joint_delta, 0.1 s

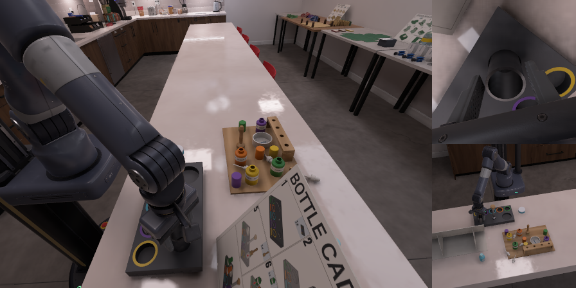R joints 36 42 87 0 52 3, 436 -273 74, -1 0 -100, -62 -78 1, 54. Torso joints 565. Base. Camera 527 -490 508, 2 77 -63, 100 -6 -4

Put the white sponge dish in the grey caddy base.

R487469486500546507500 B500500500
